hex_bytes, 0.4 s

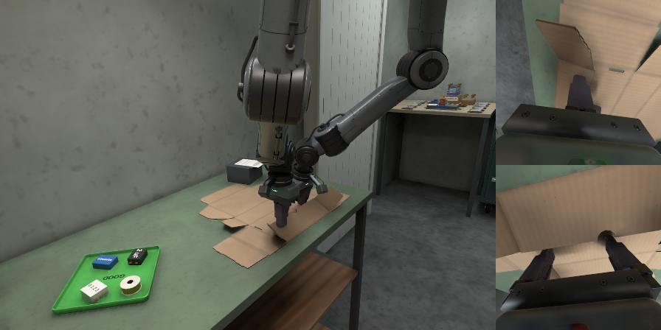R 120 465 902, -19 96 19, -71 0 -71, 93. L 70 445 778, 0 100 0, -71 -1 70, 0. Base. Camera 483, -2 32 95, 100 6 0

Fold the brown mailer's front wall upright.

8008008008008008000118008087FA800800800FD6800800800
